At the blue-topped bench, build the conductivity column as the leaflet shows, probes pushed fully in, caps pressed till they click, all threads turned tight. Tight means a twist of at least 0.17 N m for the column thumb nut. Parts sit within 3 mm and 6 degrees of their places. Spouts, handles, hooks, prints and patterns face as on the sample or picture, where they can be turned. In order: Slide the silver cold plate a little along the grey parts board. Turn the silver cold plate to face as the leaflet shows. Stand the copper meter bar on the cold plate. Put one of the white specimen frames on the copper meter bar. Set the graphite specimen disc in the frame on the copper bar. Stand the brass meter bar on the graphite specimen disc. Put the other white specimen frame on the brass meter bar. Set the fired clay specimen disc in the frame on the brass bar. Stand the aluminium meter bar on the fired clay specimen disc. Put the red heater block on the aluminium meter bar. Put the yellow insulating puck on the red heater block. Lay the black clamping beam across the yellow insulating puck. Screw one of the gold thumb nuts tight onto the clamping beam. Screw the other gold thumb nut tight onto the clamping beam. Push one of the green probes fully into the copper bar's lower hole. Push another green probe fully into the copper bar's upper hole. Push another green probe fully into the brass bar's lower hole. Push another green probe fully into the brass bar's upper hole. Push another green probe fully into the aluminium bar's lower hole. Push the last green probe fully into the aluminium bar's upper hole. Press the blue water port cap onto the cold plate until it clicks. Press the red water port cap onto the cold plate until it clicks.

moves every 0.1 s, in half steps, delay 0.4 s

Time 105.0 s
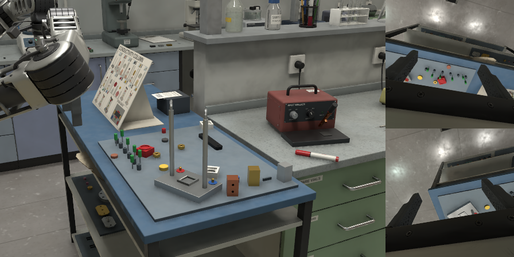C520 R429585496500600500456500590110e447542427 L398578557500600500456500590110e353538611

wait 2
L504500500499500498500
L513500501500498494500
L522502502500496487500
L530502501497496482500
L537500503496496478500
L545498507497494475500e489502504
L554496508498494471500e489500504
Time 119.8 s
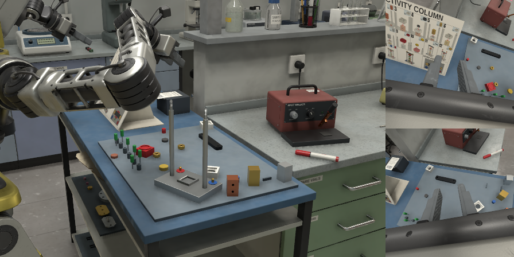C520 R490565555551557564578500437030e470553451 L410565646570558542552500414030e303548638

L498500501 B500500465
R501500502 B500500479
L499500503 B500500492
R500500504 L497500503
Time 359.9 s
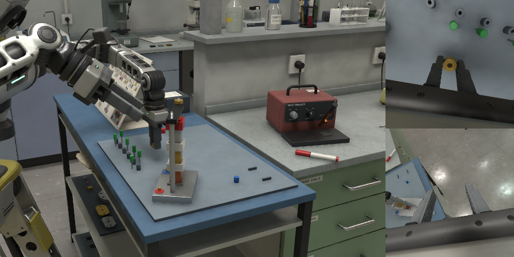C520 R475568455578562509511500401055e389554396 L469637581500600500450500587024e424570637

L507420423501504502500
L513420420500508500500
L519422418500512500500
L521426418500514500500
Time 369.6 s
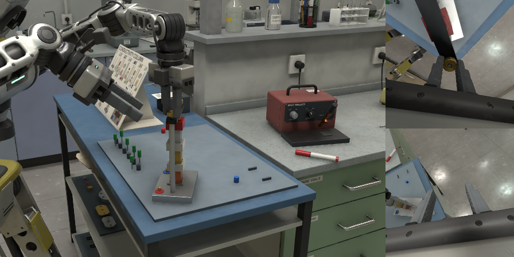C520 R475568455578562509511500401055e389554396 L487590516500600500571500429022e446537575

L500500500500608500500
L501500502500610500500
L501500502500610500500
L501500502500608500500
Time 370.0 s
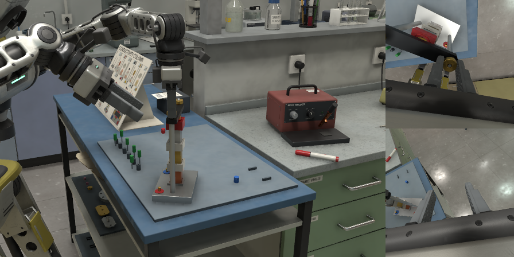C520 R475568455578562509511500401055e389554396 L487590516500600500497500400022e447540576

L501498502500608500500
L501498502500610500500
L501498502500610500500
L501498502500608500500
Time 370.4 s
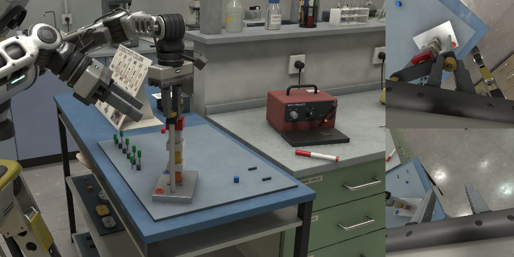C520 R475568455578562509511500401055e389554396 L487590516500600500426500433022e448543577

L501498502500608500500
L501498502500610500500
L501498502500610500500e499500498
L501498502500608500500
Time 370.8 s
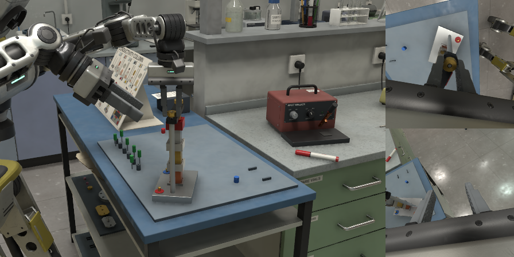C520 R475568455578562509511500401055e389554396 L487590516500600499400500507022e449546577

L503498501500608500500
L503498501500610500500
L503498501499610498500
L503498501499608498500
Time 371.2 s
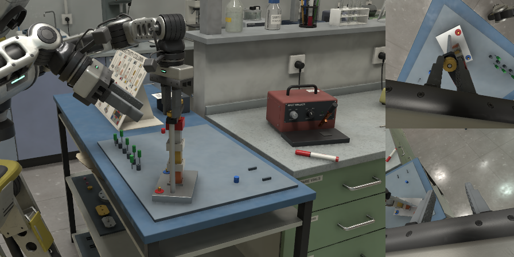C520 R475568455578562509511500401055e389554396 L487590516499600500436500577022e450547577

L503498501500608500500
L503498501500602500500
L503498501499564498500
L503498501499524498500
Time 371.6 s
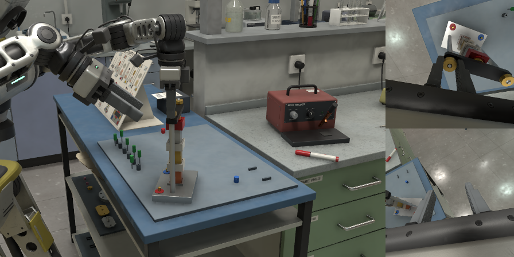C520 R475568455578562509511500401055e389554396 L487590516499600500511500599022e450549576

hold
hold
L503498501500500500510
hold
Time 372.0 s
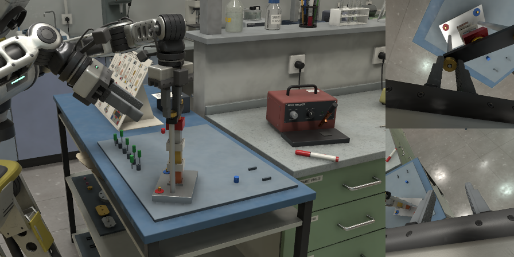C520 R475568455578562509511500401055e389554396 L487590516499600500571500571022e451550576

hold
hold
L499500498499492498500
L499500498499454498500
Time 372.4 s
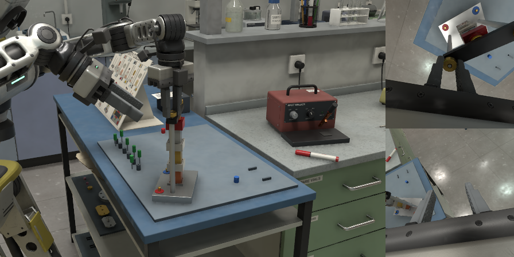C520 R475568455578562509511500401055e389554396 L487590517499600501572500569032e451550576

L500500500500414500500
L500500500500394500500
L500500500500392500500
L498500501500392500500
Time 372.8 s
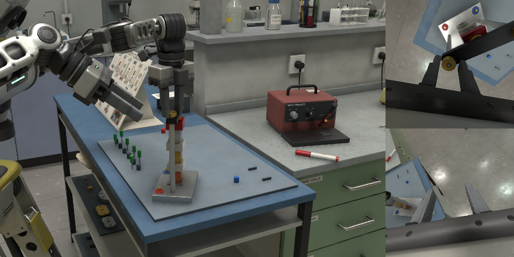C520 R475568455578562509511500401055e389554396 L487590516500600500571500571032e450550576

L500500500498390501500e497488503
L500500500498390501500
L500500500500392500500
L500500500500392500500
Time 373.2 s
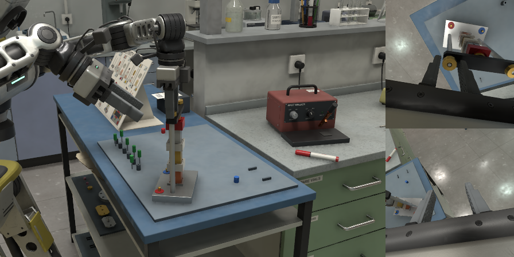C520 R475568455578562509511500401055e389554396 L487590516500600500508500600032e450549576

L500500500500390500500
L500500500498390501500
L500500500498392501500
L500500500500392500500
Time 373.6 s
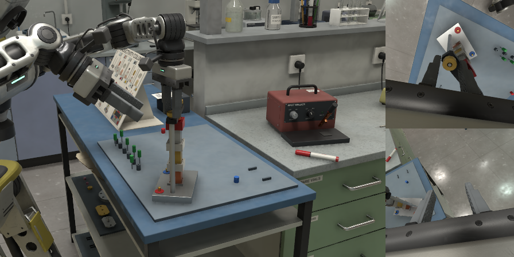C520 R475568455578562509511500401055e389554396 L487590517500600500434500575032e450547577

L500500500500390500500
L499500498500390500500e495482498
L500500500500392500500
L500498500500392500500
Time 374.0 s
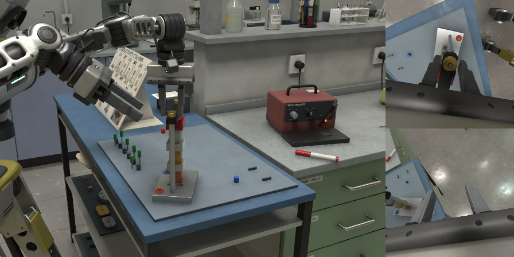C520 R475568455578562509511500401055e389554396 L487590516500600499400500504032e449545577

L500500500500390500500
L500500500500390500500
L500500500500392500500
L500500500500392500500
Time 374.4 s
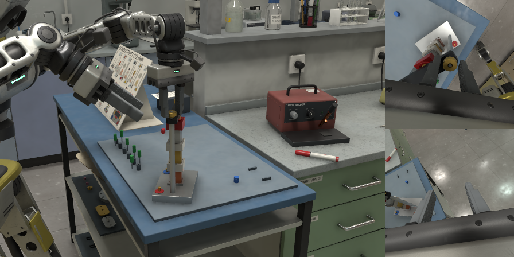C520 R475568455578562509511500401055e389554396 L487590516500600500428500430032e448542577

L500500500500390500500
L500500500500390500500
L500500500500392500500e492482495
L500500500500392500500
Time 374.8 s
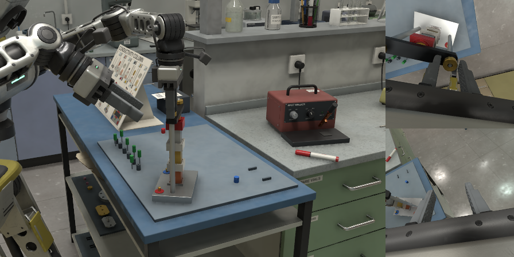C520 R475568455578562509511500401055e389554396 L487590516500600500501500400032e447540576

L500498500500390500500
L500500500500390500500
L500500500499398498500
L500502500500436500500
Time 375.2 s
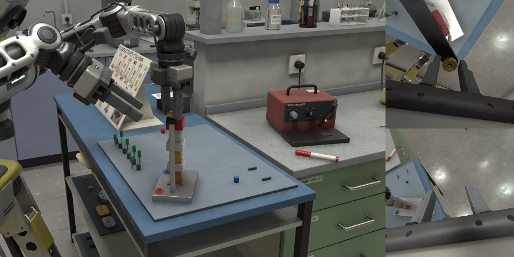C520 R475568455578562509511500401055e389554396 L487590516500600500573500431032e446537575

hold
hold
hold
L500500500500500500486
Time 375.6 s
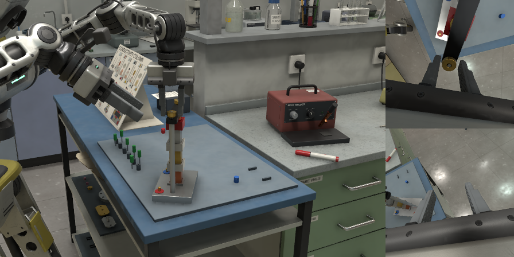C520 R475568455578562509511500401055e389554396 L487590516500600501600500503032e445534574

hold
hold
hold
L501500502499500498493
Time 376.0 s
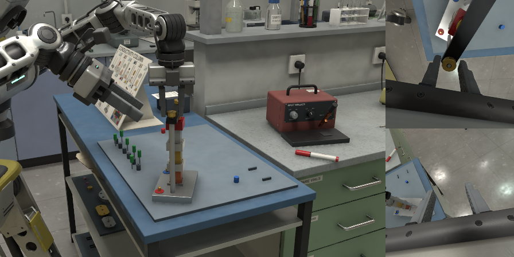C520 R475568455578562509511500401055e389554396 L487590516500600501599500513032e445534574

L501500502499500498504
hold
hold
hold
hold
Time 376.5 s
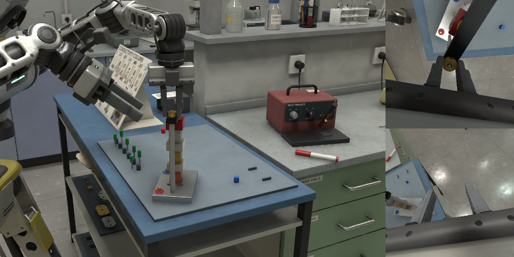C520 R475568455578562509511500401055e389554396 L487590516500600500599500514023e444534574

L502500499500544500500
L502500499500590500500
L502500499500608500500
L500500500500608500500
L500500500500610500500
L500500500500610500500
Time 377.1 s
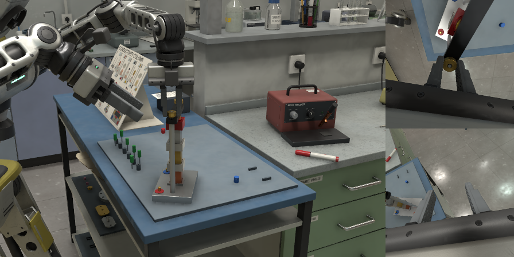C520 R475568455578562509511500401055e389554396 L487590516500600500600500501022e445534575

L500500500500610500500
L500500500500610500500
L500500500500608500500
L500500500500608500500
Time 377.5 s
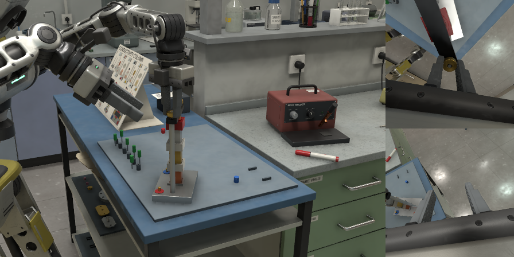C520 R475568455578562509511500401055e389554396 L487590516500600500570500429022e446538576

L500500500500610500500e501506502
L501500502500610500500
L501500502500608500500
L501500502500608500500
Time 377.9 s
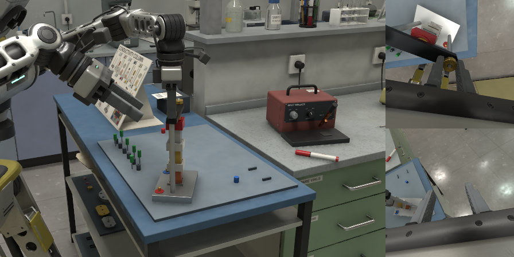C520 R475568455578562509511500401055e389554396 L487590516500600500497500400022e448541576

L501500502499610498500
L501500502499610498500
L501500502500610500500
L501500502502608499500
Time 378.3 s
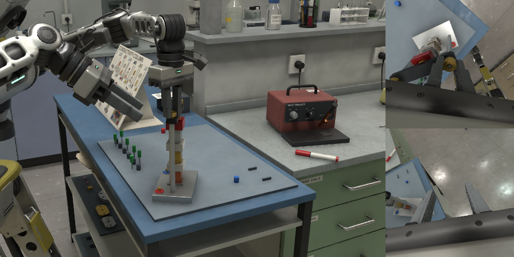C520 R475568455578562509511500401055e389554396 L487590516500600500426499433022e448543577

L501500502500608500500
L501498502500610500500
L501498502500610500500
L501498502500610500500
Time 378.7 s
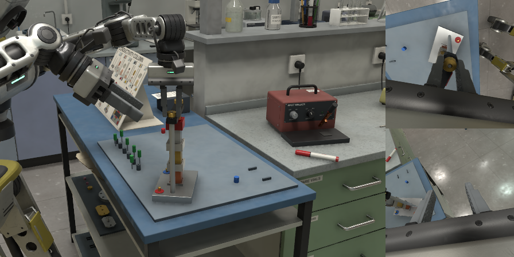C520 R475568455578562509511500401055e389554396 L487590516499600499400500508022e449546577

L503498501499608498500
L503498501499608498500
L503498501499610498500
L503498501500610500500
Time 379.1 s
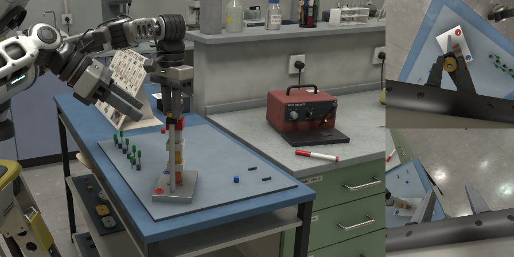C520 R475568455578562509511500401055e389554396 L487590516499600500436500577022e450548577

L503498501500610500500
L503498501499602498500
L503498501499564498500
hold
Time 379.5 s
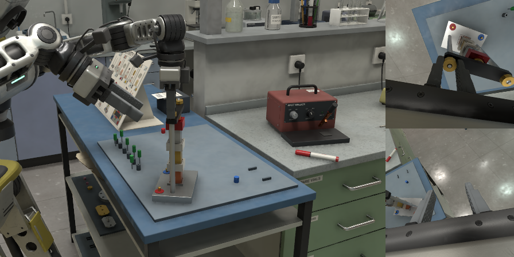C520 R475568455578562509511500401055e389554396 L487590516499600500512500599022e450549576

hold
hold
L503498501500500500510
hold
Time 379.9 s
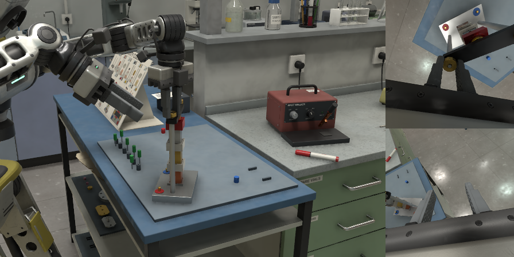C520 R475568455578562509511500401055e389554396 L487590516499600500571500570022e451551576

L499500498
hold
L499500498499476498500
L500500500500432500500e496486501
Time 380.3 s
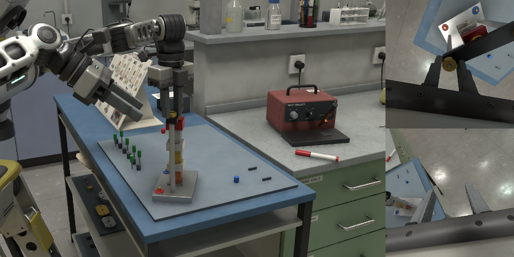C520 R475568455578562509511500401055e389554396 L487590517499600501573500569032e451551576

L500500500500400500500
L500498500500390500500
L500500500500390500500
L500500500500388500500
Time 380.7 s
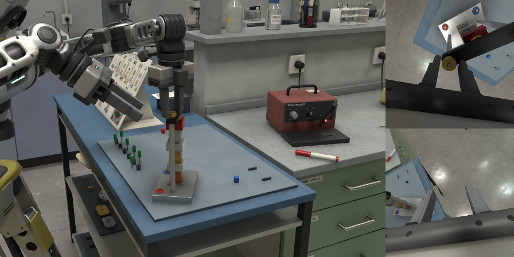C520 R475568455578562509511500401055e389554396 L487590516500600500568500573032e451550576

L500500500500388500500
L500500500500390500500
L500500500500390500500
L500500500500388500500
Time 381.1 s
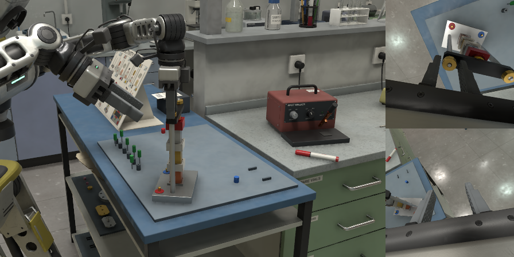C520 R475568455578562509511500401055e389554396 L487590516500600500498500600032e450548576

L500500500500388500500
L500500500499390498500
L500500500499390498500
L500500500500390500500
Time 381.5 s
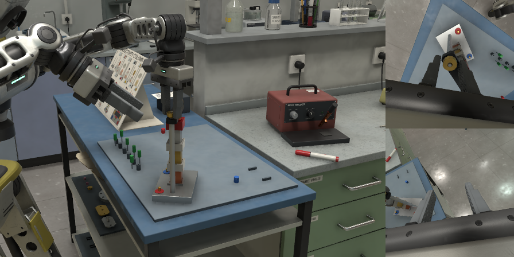C520 R475568455578562509511500401055e389554396 L487590516499600500425499566032e450547576

L500500500498388501500
L500500500500388500500e494484500
L500500500500390500500
L500498500500390500500
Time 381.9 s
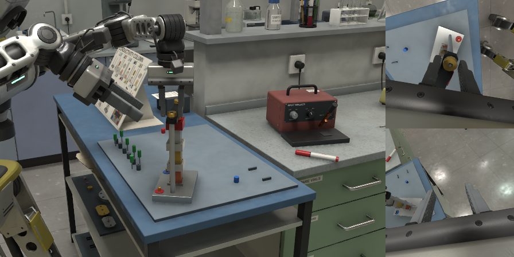C520 R475568455578562509511500401055e389554396 L487590516500600500400500490032e449545577

L500500500500388500500
L500500500500388500500
L500500500500390500500
L500500500500390500500
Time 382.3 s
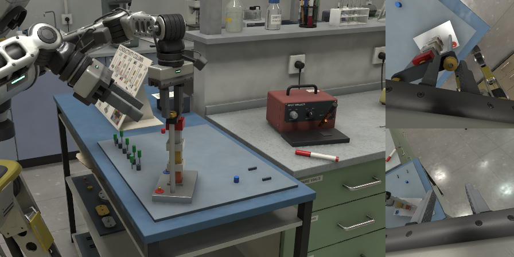C520 R475568455578562509511500401055e389554396 L487590516500600500439500421032e448542577

L500500500500390500500
L500500500500390500500
L500500500500388500500e492480495
L500500500500388500500
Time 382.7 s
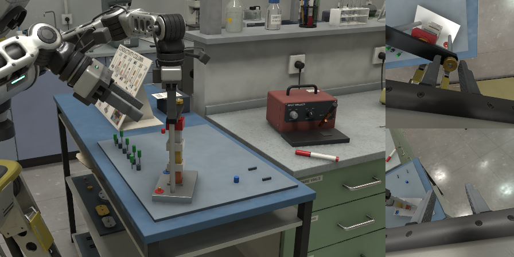C520 R475568455578562509511500401055e389554396 L487590516500600500517500401032e447540576

L500500500500414500500
L500502500500458500500
hold
hold
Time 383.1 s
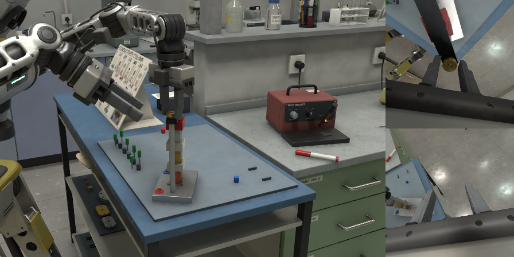C520 R475568455578562509511500401055e389554396 L487590517500600500584500445032e446537575

L500500500500500500486
hold
hold
hold
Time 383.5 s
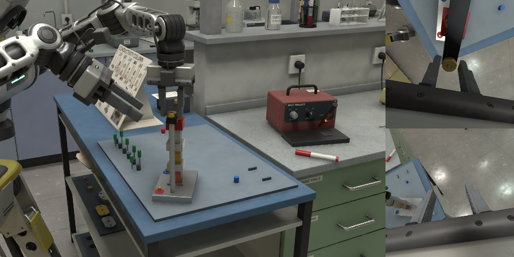C520 R475568455578562509511500401055e389554396 L487590516500600500598500482032e445535575

hold
L502500499500500500493
L502500499500500500504
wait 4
L502500499500546500500
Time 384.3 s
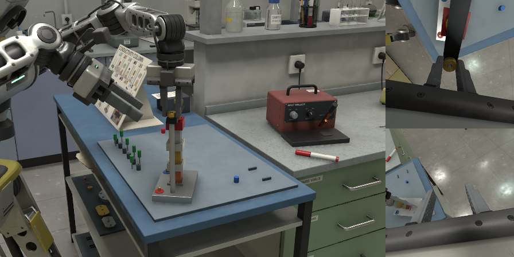C520 R475568455578562509511500401055e389554396 L487590516500600501598500482023e445535575

L502500499500592500500
L500500500500610500500
L500500500499612498500
L500500500500612500500
L500500500500612500500
L500500500500610500500
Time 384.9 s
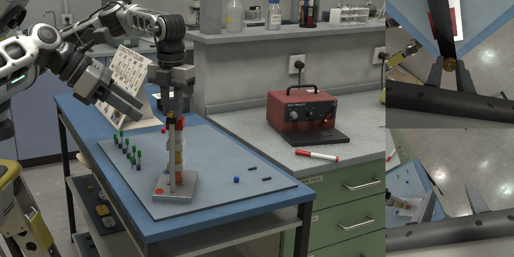C520 R475568455578562509511500401055e389554396 L487590517500600501582500443023e446537575

L500500500500610500500
L498500501500612500500
L498500501500612500500
L499500503500612500500
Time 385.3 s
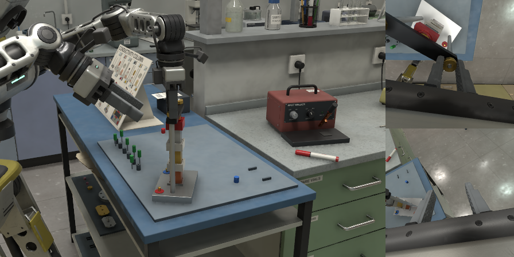C520 R475568455578562509511500401055e389554396 L487590516501600500513500401022e447540576

L499500503500610500500
L499500503500610500500
L499500503500612500500
L501500502500612500500
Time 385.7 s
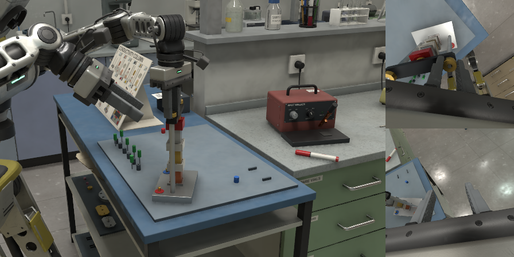C520 R475568455578562509511500401055e389554396 L487590516500600500436500423022e449543577

L501500504502610499500e499502498
L501500504502610499500
L501500504502612499500
L501498504500612500500
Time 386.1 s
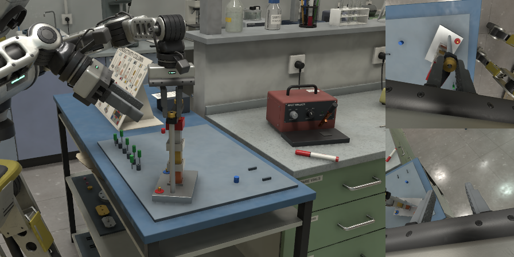C520 R475568455578562509511500401055e389554396 L487590516500600499400500494022e449546577

L503498503500610500500
L503498503500610500500
L503498503499610498500
L503498501499612498500
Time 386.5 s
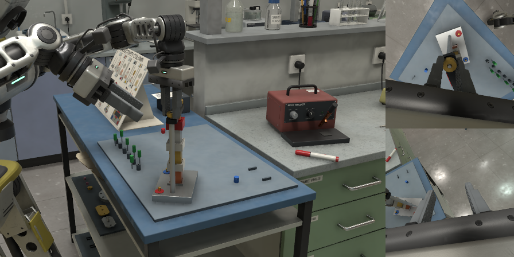C520 R475568455578562509511500401055e389554396 L487590516499600500428500570022e450547577

L503498501499612498500
L503498501499610498500
L503498501500602500500
L503498501500566500500
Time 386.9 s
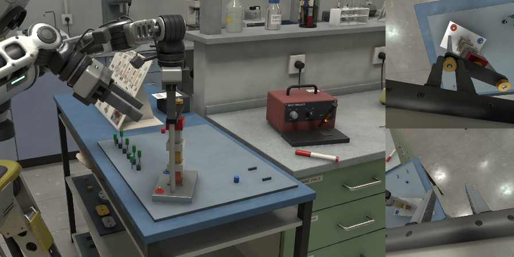C520 R475568455578562509511500401055e389554396 L487590516499600500502500600022e450549577

hold
L502498499499504498500
hold
hold
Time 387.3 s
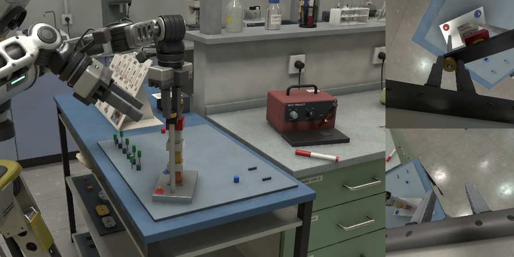C520 R475568455578562509511500401055e389554396 L487590516499600500570500571022e451551576

L502498499500498500510
hold
hold
hold
L500500500499494498500
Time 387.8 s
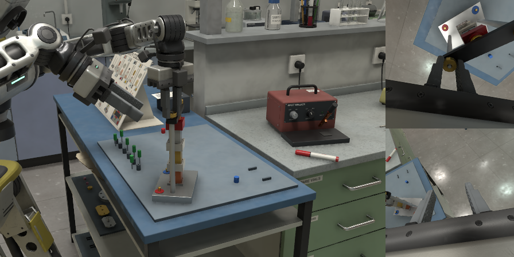C520 R475568455578562509511500401055e389554396 L487590517499600500574500568022e451551576

L500500500500456500500
L500500500500414500500
L500500500500396500500
L500500500500392500500e497490503
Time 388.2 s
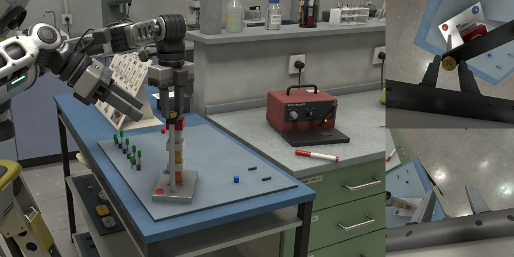C520 R475568455578562509511500401055e389554396 L487590516499600500573500568032e451551576

L500500500500390500500
L500500500500390500500
L500500500500392500500
L500500500500392500500
